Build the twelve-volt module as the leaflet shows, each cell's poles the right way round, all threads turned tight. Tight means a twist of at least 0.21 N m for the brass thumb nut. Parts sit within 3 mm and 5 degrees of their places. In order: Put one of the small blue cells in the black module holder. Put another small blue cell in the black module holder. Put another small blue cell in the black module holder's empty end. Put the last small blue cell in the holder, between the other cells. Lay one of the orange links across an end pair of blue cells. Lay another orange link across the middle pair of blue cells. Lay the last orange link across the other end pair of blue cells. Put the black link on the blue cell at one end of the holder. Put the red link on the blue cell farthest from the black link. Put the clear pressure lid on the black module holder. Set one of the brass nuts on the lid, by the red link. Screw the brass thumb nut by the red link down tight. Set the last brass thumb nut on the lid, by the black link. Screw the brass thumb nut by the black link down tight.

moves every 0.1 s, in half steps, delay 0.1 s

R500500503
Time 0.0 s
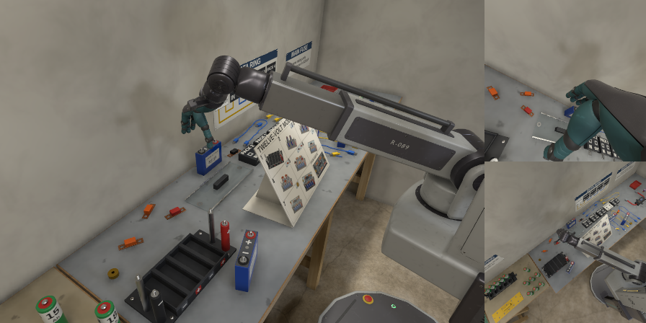C534 R467612450500600500431500572093t515490622i521603619m504605623r487605619l472601598e513570431

R500494503
R500482503e498484499
R500472503e498472499
R500474503e497476500
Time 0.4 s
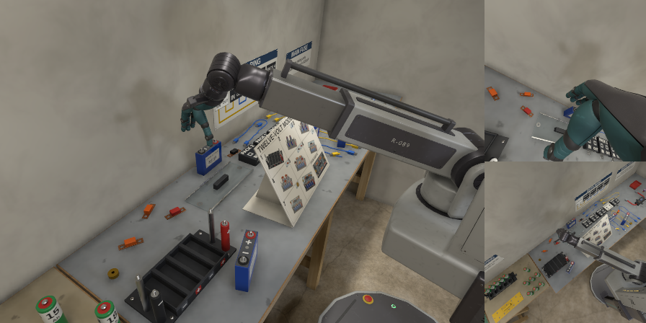C534 R467609450500600500431500572093t515490622i521603619m504605623r487605619l472601598e513566431

R500488503
hold
hold
hold
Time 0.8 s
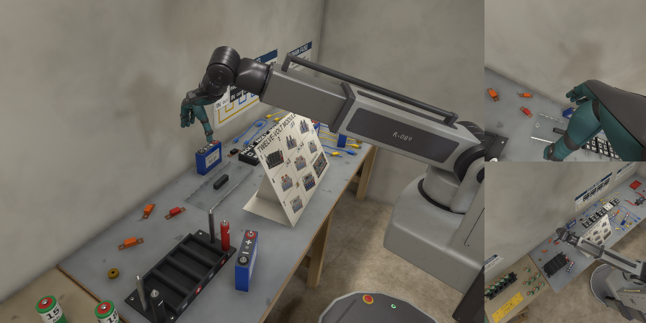C534 R467607450500600500431500572093t515490622i521603619m504605623r487605619l472601598e513565431

hold
Ri499500500m500497500
Ri498500500m500484501r500487503l500496502
Ri496500500m500453490r500461499l501477507
Ri495500500m501442474r502436478l506450499
Rm502450465r503442462l509441480
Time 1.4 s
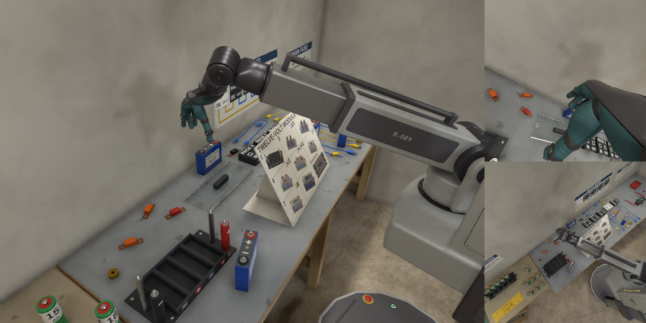C534 R467607450500600500431500572078t515490622i518603619m504563616r488568619l473579605e513565431

Rm502474472r503464461l508454468
Rr502487475l505478474
Rm501497494l503493485
R499500504t500501500i500499500r501499495l502498493
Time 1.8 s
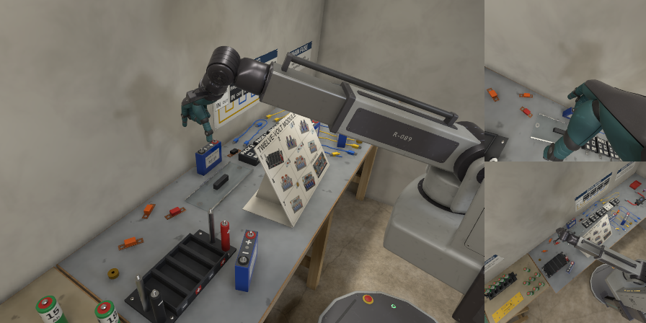C534 R467607450500600500431500572065t515490622i516603619m506537588r491532580l480533575e513565431

R501510523498498499500t500505500i500496501l502499496
R502526546498496499500t500508500i500493502r500500499
R502540570498494499500t500510500i500491503
R503550590498492496500t500511500
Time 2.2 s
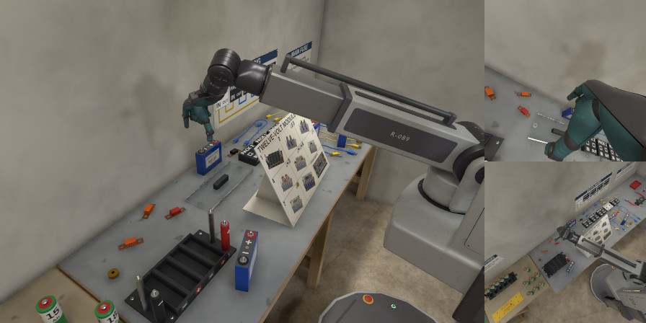C534 R468612458501600499429501570054t515497622i516597620m506536587r491532578l481532571e513569439

R504556600498490496500t500511500i500494501
R505556598498490499500t500511500i500493501
R505556598498492499500t500510500i500491501
R505556598498492496500t500507500i499493501
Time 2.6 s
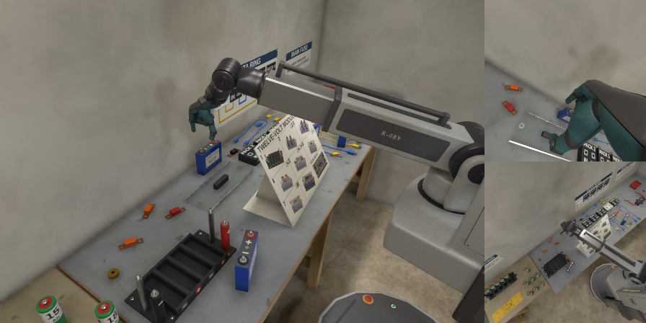C534 R468625480503600498424504565037t515510622i516588622m506536587r491532578l482532571e514579459

R504558600498490496500t500505500i499492501
R505556598498490499500t500501500i500486500m500499499r500499498l501500499
R506554597498492499500t500493500i500497500m500500501r500500499l501500500
R506556597497492498500t500495500m500500501
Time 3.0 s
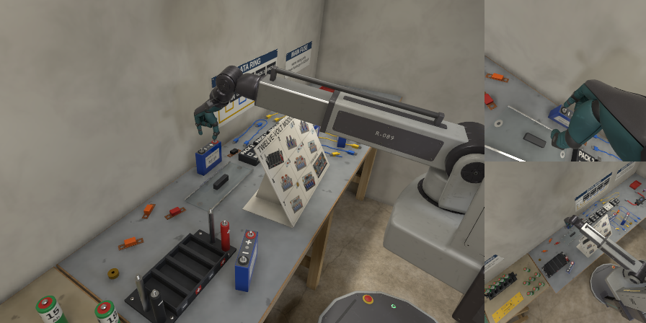C534 R469639504506600495419508558030t515511622i515577623m506536587r491531578l482532570e513589480

R505556598497492498500t500501500i500504500m500500501
R505556598500492497500
R504546581500492497500t500505500i500499500
R503536563498494499500i500501500
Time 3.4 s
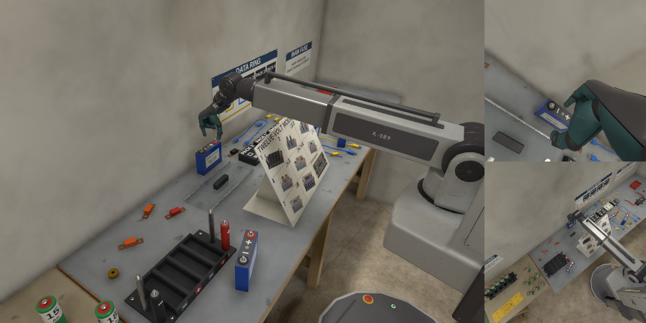C534 R470650521509599494416510553029t515514622i515580623m506536587r491532578l482532571e512598500

R503522538
Ri500501500
R502500504
hold
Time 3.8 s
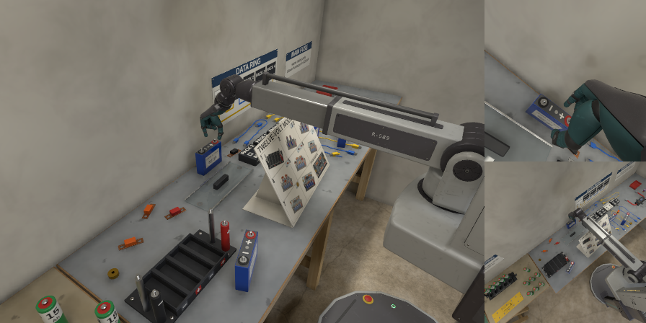C534 R470653526509599494416511552028t515515622i515580623m506536587r491532578l482532571e512601505

hold
R502498501500498500500
hold
R495508507
R481526516
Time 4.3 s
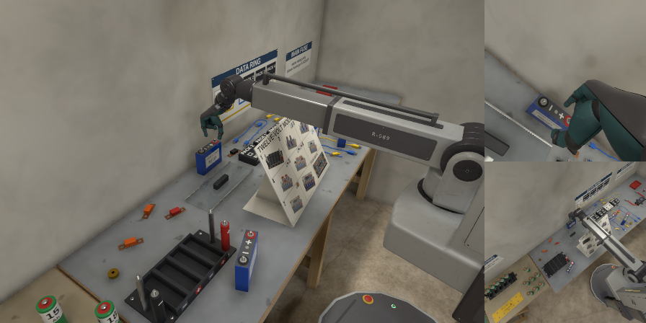C534 R470653526509599494415511552028t515515622i515580623m506536587r491532578l482532571e512601505

R472542522
R477554518
R486556512
R495552507
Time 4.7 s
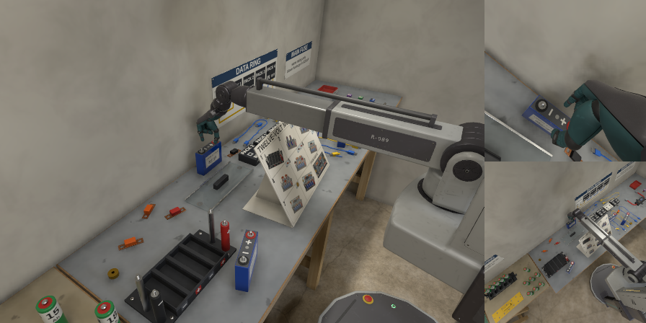C534 R465663530509599494415511552028t515515622i515580623m506536587r491532578l482532571e507611509

R500540503
R502522501
R502506501
hold
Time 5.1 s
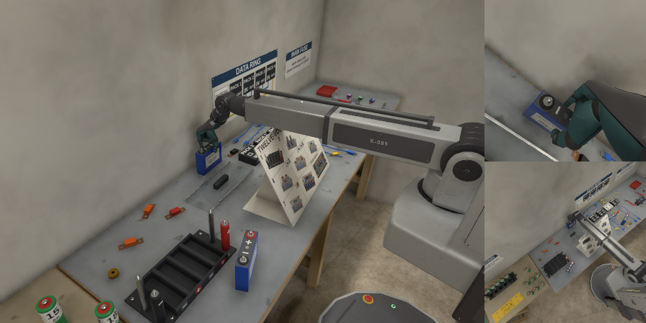C534 R465670530509599494415511552028t515515622i515580623m506536587r491532578l482532571e507616509

hold
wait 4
R502498504
hold
hold
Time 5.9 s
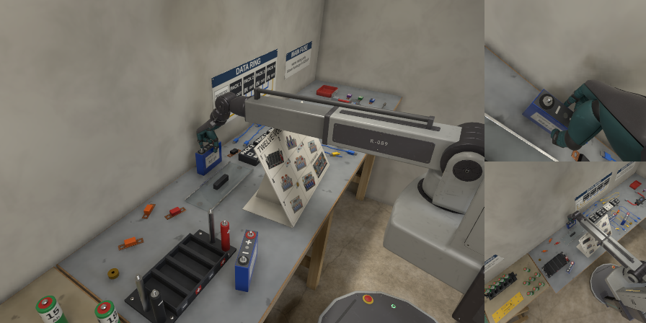C534 R465670531509599494415511552028t515515622i515580623m506536587r491532578l482532571e507616509

hold
Rt500502500i500496500
Rt500504500i500494500
hold
Ri500495500
Ri500496500
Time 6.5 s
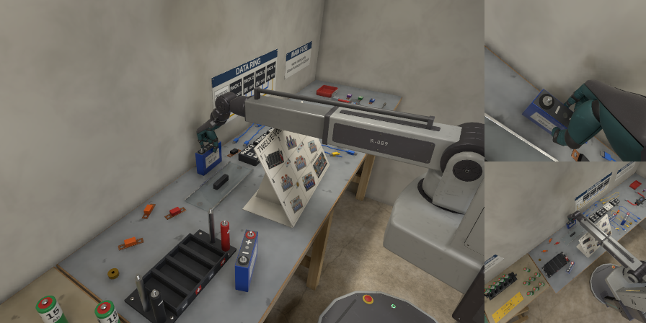C534 R465670531509599494415511552021t515519622i515574623m506536587r491532578l482532571e507616509

Rt500501500i500496500
Rt500503500i500495500
Rt500505500i500501500
R502500501t500505500i500501500
Rt500505500
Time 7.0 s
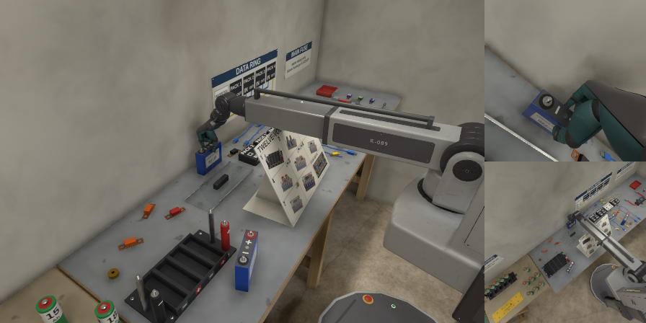C534 R465670531509599494415511552017t515522622i515573623m506536587r491532578l482532571e507616509

Rt500502500
Rt501514496i502483498m500500498r500499499l501500499
Rt503530488i505466491m500498496r500499496l501499497
Rt506543477i508453480m500498496l502499496
Rt505542477i505454479m500498496r500499496l502499496
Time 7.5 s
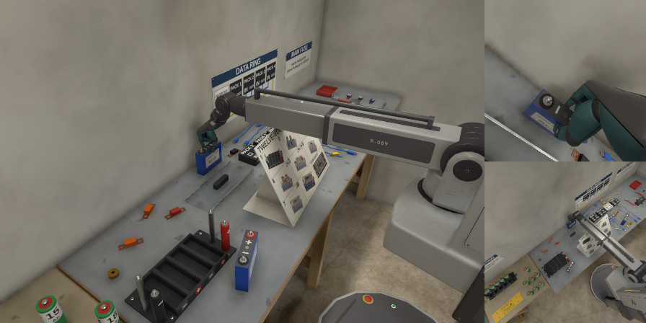C534 R465670531509599494415510552012t517526622i523570624m507535584r492531575l482531568e507616509

R499500497500498500500t504544476i500453478m500498496r500499496l502500496
Rt507544476m500498496r500499496l501499496
Rm500499496r500499496l501499496
Rt509543476m500499496r500499496l501500496
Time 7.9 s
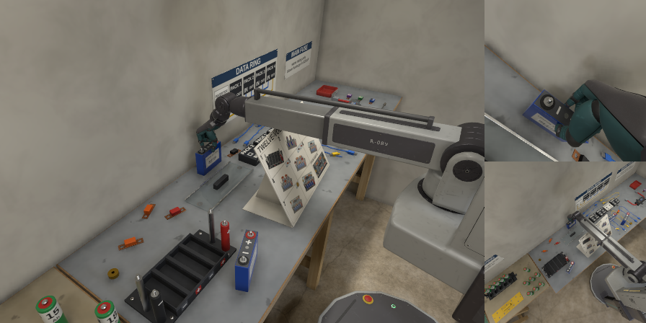C534 R465670530509599495415510551010t513526622i516571623m507533580r492530572l483530563e507616509

R505488503m500499496r500499496l501500497
R509460497m500499496r500499496l501500497
R514426490t509542477i508451478m500499496r500499496
R514390488
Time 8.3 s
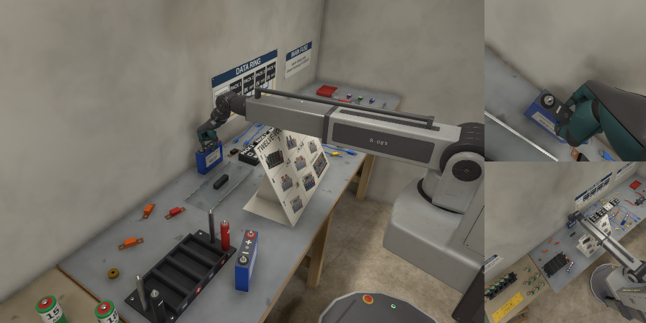C534 R466665530509599495415511551009t515527622i516572623m507532575r492529568l483530559e509609508

R510378490m500500497r500500496l500501499
R504376488500498500500
R498384474500492500500
R494396445500482500500t504542477m500501498l500501500
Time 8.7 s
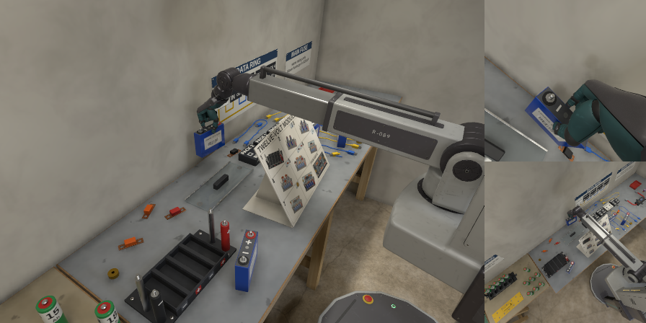C534 R467640526509599495414510550009t518527622i514571623m507532572r492528565l483531557e510588504

R489412417499474502500
R487430396499470502500
R487442386500466500500
R487448382500464500500t503541477m500500499r499501498l501500500
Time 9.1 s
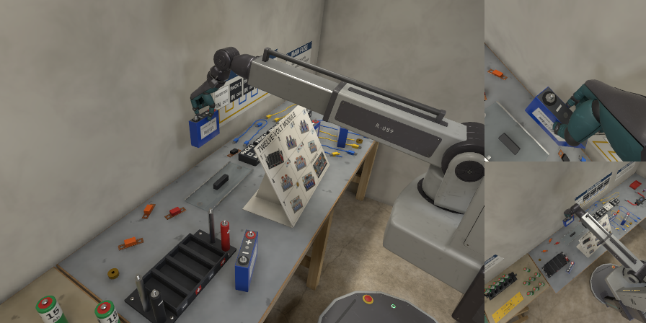C534 R464623503510600498405510528010t518527622i514571623m507532570r492528564l483531557e509575489

R486450380497464500500
R484452379497464500500
R485452382500464500500
R486454380498464499500
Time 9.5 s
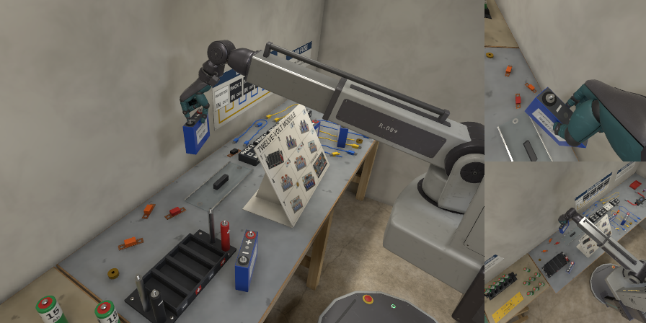C534 R461614480510600500401510505010t517527622i514572623m507532570r492529564l483531556e507567472

R485458378498464499500
R484464377497462500500
R484468377497462500500
R483476374498462499500t503541478r500500499
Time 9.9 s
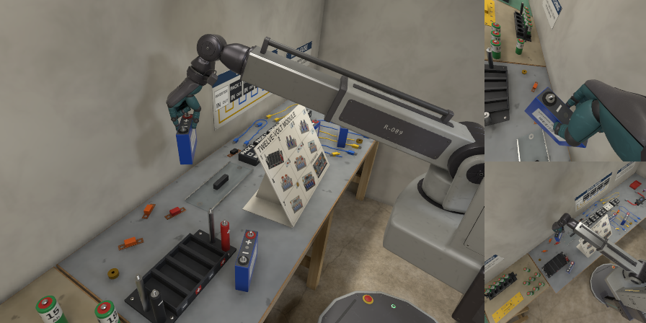C534 R458606452510599503403510477010t517527622i514572623m507532570r492529564l483531556e502560454

R483486374498462499500
R482498375497462500500
R484512377497462500500
R484526379500464500500
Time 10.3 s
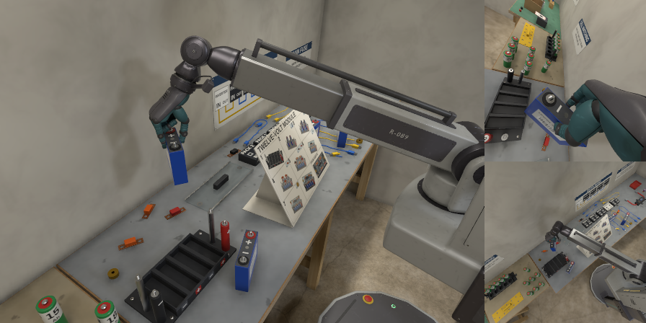C534 R454606421509599506416511447010t516527622i514572623m507532570r492529564l483531556e495561434

R485538382499464502500
R487548386497466500500
R487558396498468499500
R487566403498470499500
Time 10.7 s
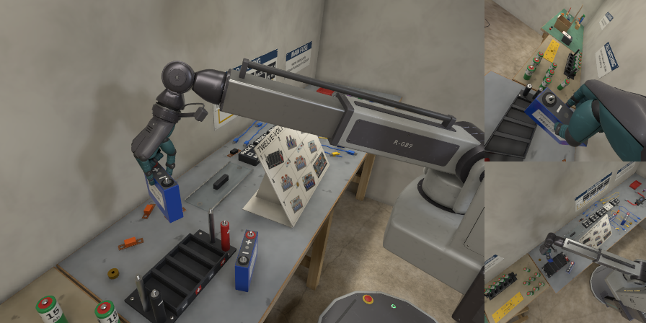C534 R451616398507599508431511429010t516527622i514572623m507532570r492529564l483531556e487571415

R490574420497476500500
R492584441499482502500
R496590461499488502500
R497592483
